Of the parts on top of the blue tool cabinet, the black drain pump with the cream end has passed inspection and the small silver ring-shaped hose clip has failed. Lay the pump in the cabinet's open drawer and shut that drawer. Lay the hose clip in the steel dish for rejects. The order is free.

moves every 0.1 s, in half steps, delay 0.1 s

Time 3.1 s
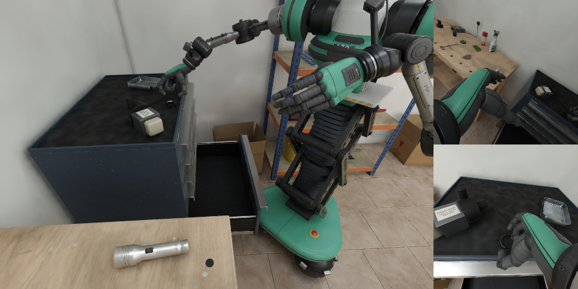C537 R452592453487588455404500528035t515513611i515581612m506544574r490540566l479539560e530549539 L538550363432554549559501580096t515512623i521394624m504394625r487393622l472396602e648585362

R498510502500514500500
R498518502500522500500
R496522502500528500500
R496522502500530500500
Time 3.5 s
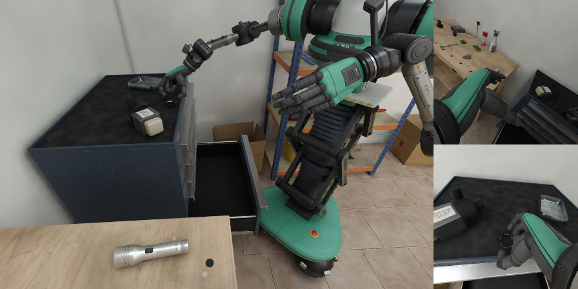C537 R451594453483588456407500536035t515513611i515581612m506544574r490540566l479539560e530552537 L538550363432554549559501581096t515512623i521394624m504394625r487393622l472396602e648585362

R496522502500530500500
R496522502500524500500
R494522503500518500500
R493522505500510500500
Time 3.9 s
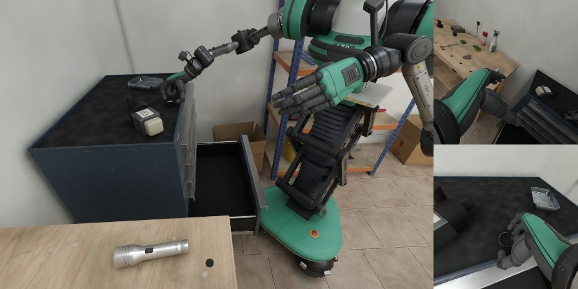C537 R450599454475588460416500554035t515513611i515581612m506544574r490540566l479539560e529560531 L538550363432554549559501581096t515512623i521394624m504394625r487393622l472396602e648585362

R493522507500506500500
R493522507
R493520505
R496516504
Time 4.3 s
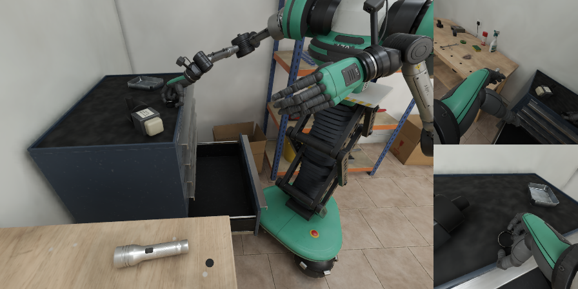C537 R448603455473588461419500559035t516512611i515581612m506544574r490540566l479539560e530562530 L538550363432554549559501581096t515512623i521394624m504394625r487393622l472396602e648585362

R500512502t497500500
hold
Rt495500500
Rt497504497i501497496
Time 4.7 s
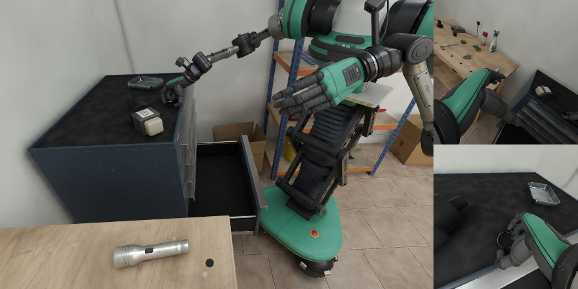C537 R448604455473588461419501559036t518512610i515581612m506544574r490540566l479539560e530563530 L539550363432553549559502581096t515512623i521394624m504394625r487393622l472396602e648585362

Rt498506496i501495496
R500508500
Rt498505498i500496499
R500508502t499505500i501495500
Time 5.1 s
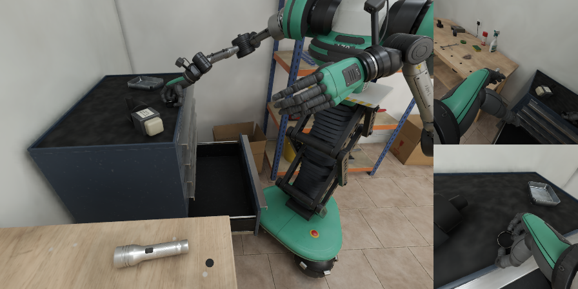C537 R448604455473588461419501559029t518516607i516577608m506544574r490540566l479539560e530563529 L539550363432554549559501581096t515512623i521394624m504394625r487393622l472396602e648585362

Rt499505500i501495500e500494502
Ri500495500
Rt498505500i501495500
Ri501495500
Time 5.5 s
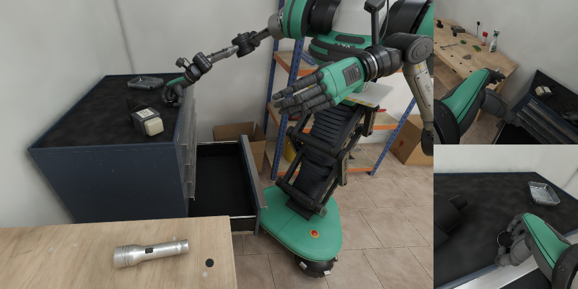C537 R448604455473588461419501559024t519519607i517571608m506544574r490540566l479539560e530562530 L539550363431553549559502580096t515512623i521394624m504394625r487393622l472396602e648585362

Rt497500499i500499499
Rt497503499i500498499m500500498r500500498l500500498
Ri500497499m500500497r500500497l500500497
Rt498504499m500500497r500500497
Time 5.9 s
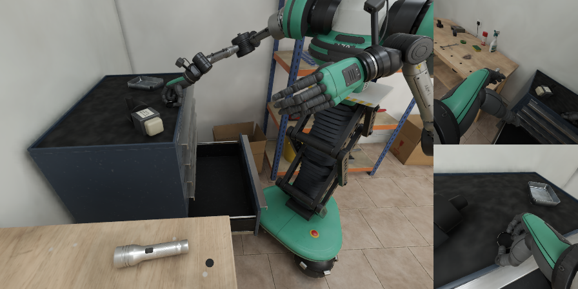C537 R448604455473588461419501559023t519519607i517569607m506544574r490540566l479539560e530562530 L538550363432554549559501580096t515512623i521394624m504394625r487393622l472396602e648585362

Rt498505499i501495499m500500497r500500497l501500497
Rm500500497r500500497
R500506502t498504498m500500497r500500497l501501498
R500498502m500500497r500500497l500500498
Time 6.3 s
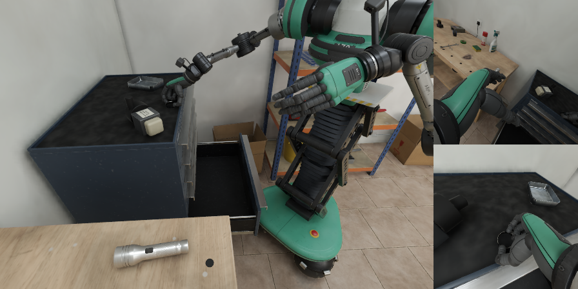C537 R448604455473588461419501559022t519520607i517569608m506544570r490540562l479539556e530562530 L539550363432553549559502580096t515512623i521394624m504394625r487393622l472396602e648585362

R500486502
R500470502502502500500m500500497r500501498l500501498
R498456502502504500500
R493440509502508500500t499502499i500496498m500500499r500502500
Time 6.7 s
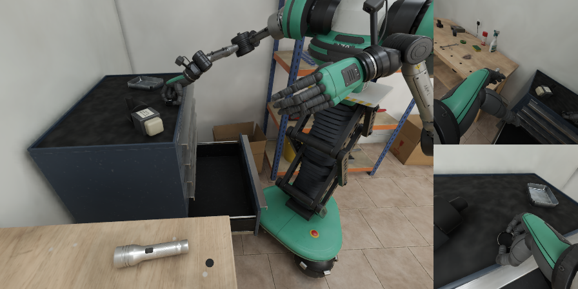C537 R448601455473588462419501559021t518521607i517570608m506544567r490540559l479540554e529561530 L538550363432554549559501580096t515512623i521394624m504394625r487393622l472396602e648585362

R483430522502510498500m500500501l500500501
R463450548502514496500m500500502r500500501
R442480574504516496500t500502499e491472511
R430500591504516496500
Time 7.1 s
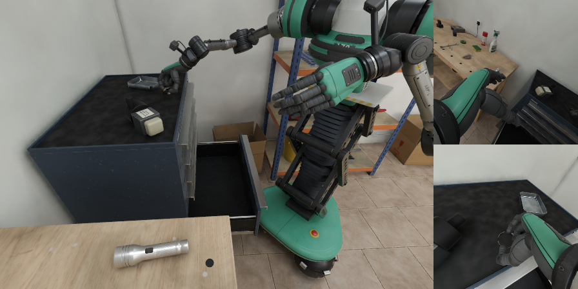C537 R444590460471589465424501565021t518521607i517570608m506544566r490542559l478541554e527557530 L538550363432553549559501580096t515512623i521394624m504394625r487393622l472396602e648585362

R429502593502514496500
R432502591502514496500
R432502591504514498500
R430502591504516498500i501495499
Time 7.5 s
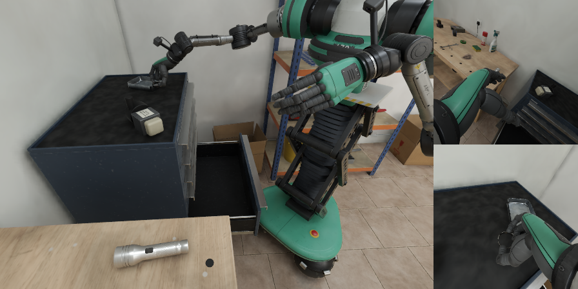C537 R431590477471591470430501571021t518521607i517570608m506544567r490541559l478541554e526553531 L538550363432554549559501581096t515512623i521394624m504394625r487393622l472396602e648585362

R430504591504516498500t500503498
R434504585504514498500i501494498m500500499r500501499
R439504578504514498500m500500498l500500499
R451502563502512498500r499501498
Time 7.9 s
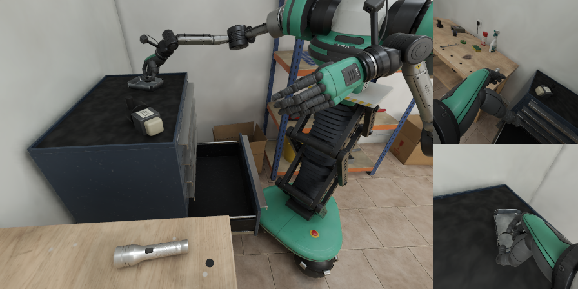C537 R415591498470592476439501579021t518521607i517570608m506544567r490541559l478541554e523553527 L538550363432554549559501581096t515512623i521394624m504394625r487393622l472396602e648585362

R465502544502508500500l500501499
R481500522502504500500
Ri501495498
R500498500t500502499i501496499r500500501l501500500
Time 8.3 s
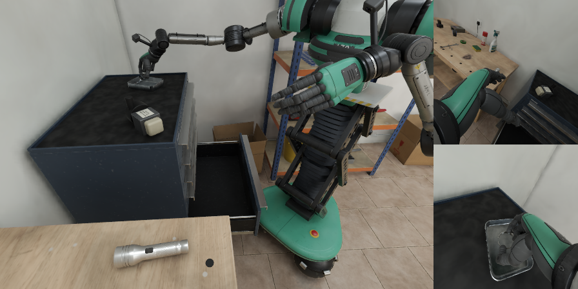C537 R407591508469593478443501582021t518521607i517570608m506544565r490542558l478541553e519553521 L538550363432554549559501581096t515512623i521394624m504394625r487393622l472396602e648585362

Ri500496499m500500501l501499501
R500502500m500500502r500499502l501499502
R498516498502500498500
R496532498505500494500
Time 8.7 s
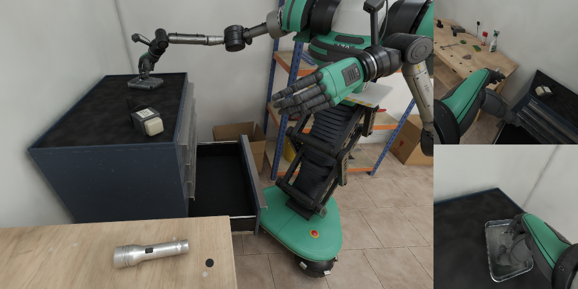C537 R407591508469593479444500583021t518521607i517570608m506544566r490542559l479541554e519553521 L538550363432554549559501581096t515512623i521394624m504394625r487393622l472396602e648585362

R496536498505500494500
R498532500504500496500
R500528500502500498500
R500524500
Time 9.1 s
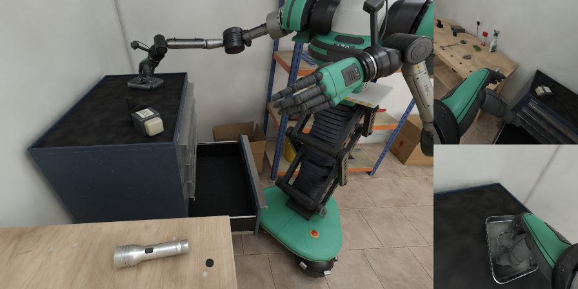C537 R407598508472594481444500583021t518521607i517570608m506544567r490541560l479540554e518555517 L538550363432554549559501581096t515512623i521394624m504394625r487393622l472396602e648585362

R500522500
R500520500
R500514500
hold
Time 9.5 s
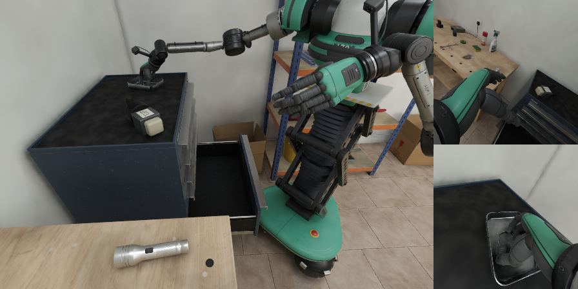C537 R407603508473594482443500582021t519521607i517570608m506544567r490541560l479540554e518556516 L538550363432554549559501581096t515512623i521394624m504394625r487393622l472396602e648585362

hold
hold
R500502500500500498500
R500498500t500501500i500499500
R500498500t500499500i500501500
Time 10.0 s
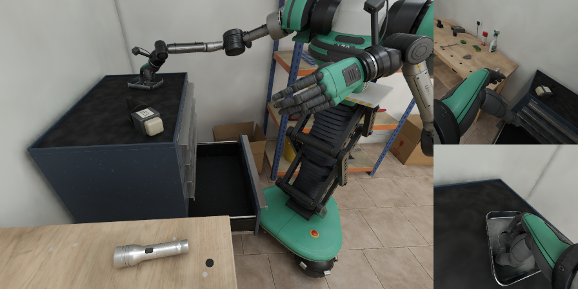C537 R407603508473594482443500583021t519521607i517570608m506544567r490541560l479540554e518556516 L538550363432554549559501581096t515512623i521394624m504394625r487393622l472396602e648585362

R500498500t500498500
Rt500497500i500502500
Rt499497500i500503500
Rt498496500i499506499m500500501r500500501l500500501
Rt498498500m500500504r500500502l500500502
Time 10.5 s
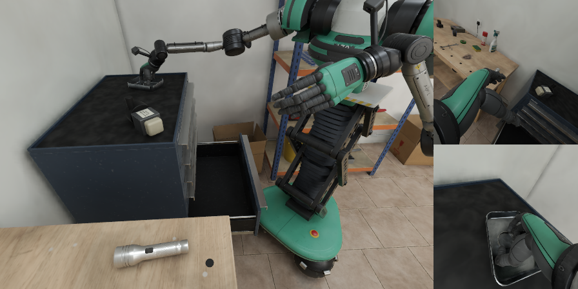C537 R407603508473595482444500583025t519518607i517573608m506544567r490541560l479540554e518556516 L538550363432554549559501580096t515512623i521394624m504394625r487393622l472396602e648585362

Rm500500505r500501503
R500490498t499501500m500500505r500500503l500500502
R503470494502498500500e499486510
R504448486504492500500m500500502r500500502l500500502
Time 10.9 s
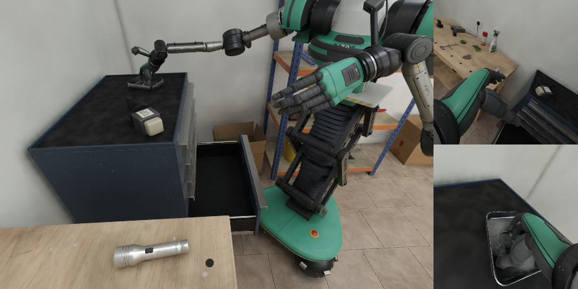C537 R407602508473595482444500583030t517516607i516577607m506544572r490542563l478540557e517556516 L538550363432554549559501580096t515512623i521394624m504394625r487393622l472396602e648585362

R505432472510484499500r500500502
R507432458516476498500
R508442449520470498500r500499501l501499501
R510462445520468498500
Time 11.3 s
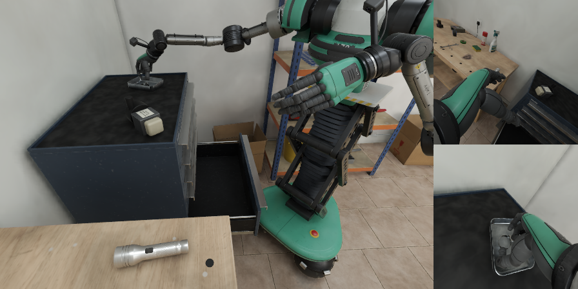C537 R408590503475596486435495576029t516517607i516577607m506544574r490541565l478540558e517552518 L538550363432554549559502580096t515512623i521394624m504394625r487393622l472396602e648585362

R508474445520468498500r500499501
R510480447520468498500
R510484445520468498500
R510488443520468498500
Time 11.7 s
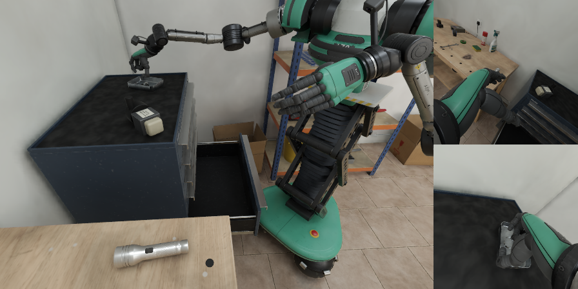C537 R410584492479598495420485558029t516517607i516577607m506544574r490540566l479539559e516551518 L538550363432554549559501580096t515512623i521394624m504394625r487393622l472396602e648585362

R511488441520466498500
R513490441520466498500
R513488439520468498500
R515486437520468500500
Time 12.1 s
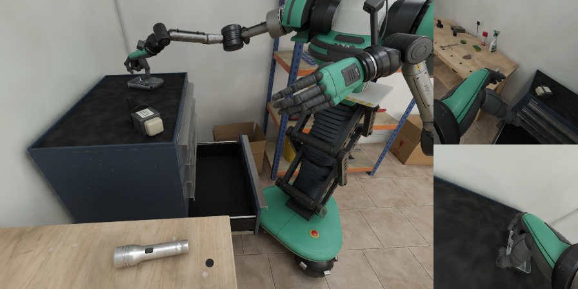C537 R412581480480598505409479535029t516517607i516577607m506544574r490540566l479539559e516551516 L538550363432554549559501581096t515512623i521394624m504394625r487393622l472396602e648585362

R515484435520468500500
R518482432518468498500
R522482426518466498500
R525478422518466500500
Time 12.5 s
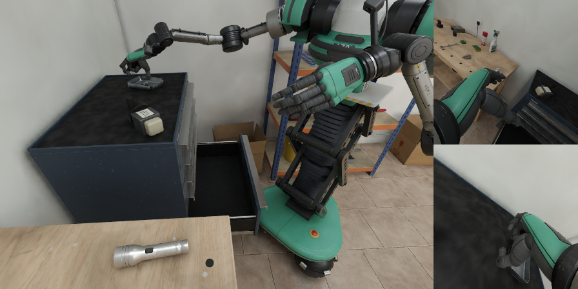C537 R415578467479597514403477510029t516517607i516577607m506544574r490540566l479539559e514552512 L538550363432554549559501581096t515512623i521394624m504394625r487393622l472396602e648585362

R527474416518466500500e489494475
R532470411518466500500
R536472407518466500500
R541478406518466498500
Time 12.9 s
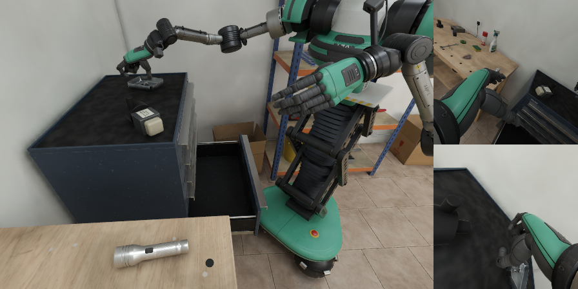C537 R420573451474594521404478483029t516517607i516577607m506544574r490540566l479539559e512551507 L538550363432554549559501581096t515512623i521394624m504394625r487393622l472396602e648585362

R543484406516468498500
R545494406518468500500
R546502409518466500500
R548508411518468500500
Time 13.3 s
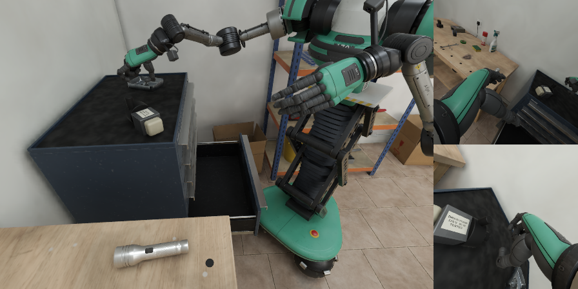C537 R429570431469591527411482459029t516517607i516577607m506544574r490540566l479539559e511552497 L538550363432554549559501581096t515512623i521394624m504394625r487393622l472396602e648585362

R547514417518470500500
R544516428516474500500e500500466
R534514445512478499500
R524508464508486499500
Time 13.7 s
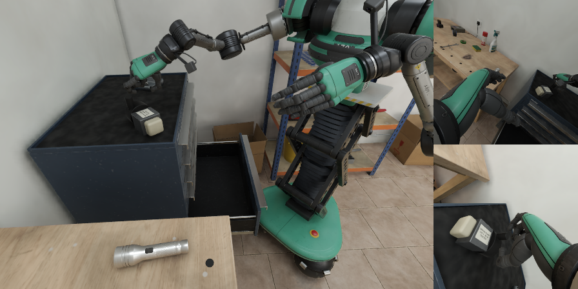C537 R438572414463587532422489438029t516517607i516577607m506544574r490540566l479539559e510553489 L538550363432554549559501581096t515512623i521394624m504394625r487393622l472396602e648585362

R512506483
R503502494500498500500
hold
hold
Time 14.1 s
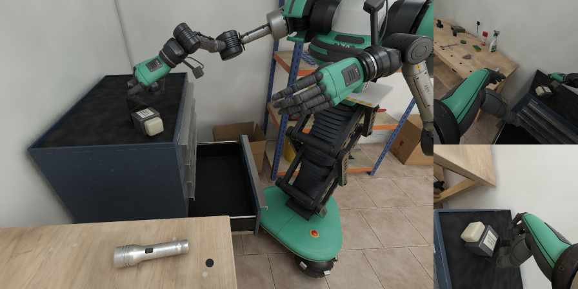C537 R441574409461586532426492433029t516517607i516577607m506544574r490540566l479539559e510553486 L538550363432554549559501580096t515512623i521394624m504394625r487393622l472396602e648585362

R500498502i500500501
Rt501497506i500505509m500500508r500499502l500500501
Rt503488514i501515516m499505527r500498518l502496509
Rt500479516i502524515m498538547r498519546l500505534
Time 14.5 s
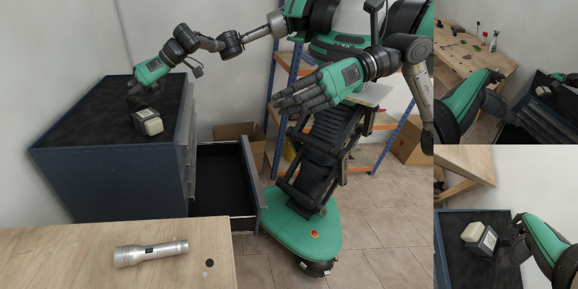C537 R441574409461586532426491433032t517515611i516581614m506543579r490539568l479539560e510553486 L538550363432554549559501581096t515512623i521394624m504394625r487393622l472396602e648585362

Rt497477510i504518508m498560541r494555552l496535547
Rt499483503i505508502m499555522r498559536l490563533
Rt498492499i503504499m501526503r500543510l492556511
Rt499496499m500510499r502518499l498531495
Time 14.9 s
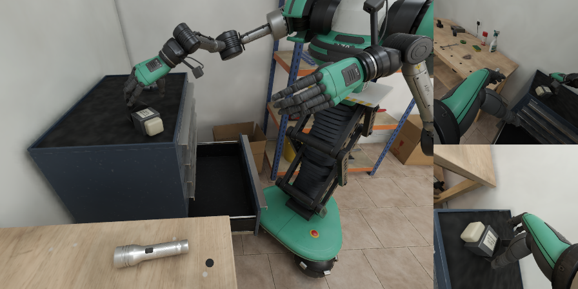C537 R441574409461586532426491433096t516490624i520603625m504601626r486591624l473583609e510553486 L538550363432554549559501581096t515512623i521394624m504394625r487393622l472396602e648585362

Rr501512498l501510496
Rr500508499l501505497
Rt500501500i501500500m500499500r500502499l500504498
R498510502t500501500i500499500m500499500r500496500l500499500
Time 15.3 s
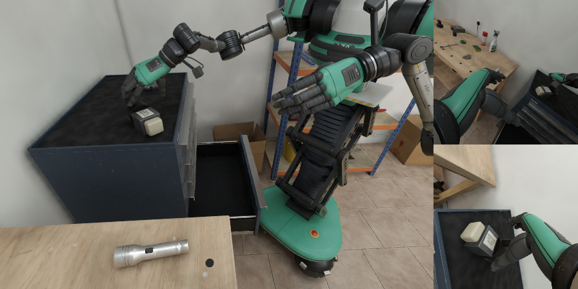C537 R441574409461586532426491433096t515488623i521603625m504606625r488606622l472602603e510553486 L538550363432554549559501580096t515512623i521394624m504394625r487393622l472396602e648585362

R491528507t500512503i500494501m500494500r500496500l500498501
R485546512t500503501i500500499m500497500l500499500
R484554514l500498501
R487552513500502500500
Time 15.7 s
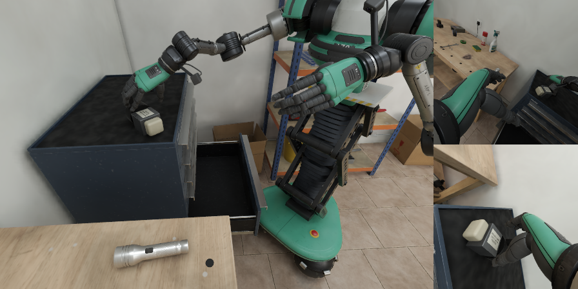C537 R439580411461586532426492433090t515494625i521596627m504602625r488602622l472601603e511554487 L538550363432554549559501580096t515512623i521394624m504394625r487393622l472396602e648585362

R489548513
R489540511
R491536509
R493532509
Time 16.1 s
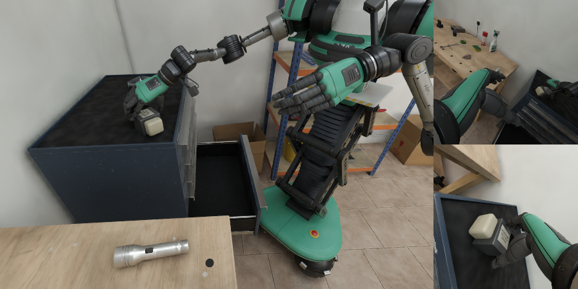C537 R437589413461586532426491434093t515492624i521598627m504602625r488602622l472599605e512557489 L538550363432554549559501581096t515512623i521394624m504394625r487393622l472396602e648585362

R493534511i501505498
R495526510
hold
R500504502i501504498
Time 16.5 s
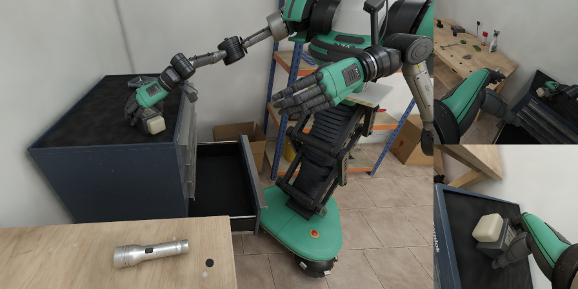C537 R435594415461586532426491434094t515491624i521600626m504602625r488602622l472599605e513559490 L538550363432554549559501580096t515512623i521394624m504394625r487393622l472396602e648585362

Rt500501500i501505497
Ri501505497
Ri501506498m500497500r500498500l500487504
R500502500i500504498m500495500r500496500l500483505
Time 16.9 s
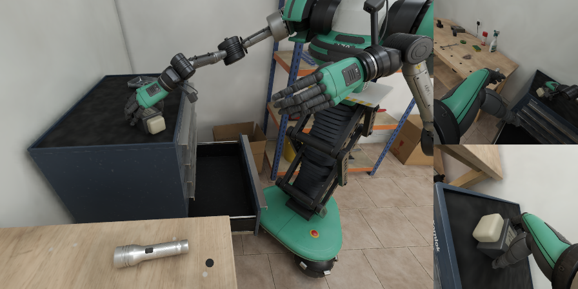C537 R435595415461586532426491434094t515492624i521601626m504602625r488602622l472599605e513559490 L538550363432554549559501580096t515512623i521394624m504394625r487393622l472396602e648585362

Ri500503499m500495500r500496500
Rm500495500r500496500l500491501
Rm500495500r500496500
Rm500495500r500496500l500496500
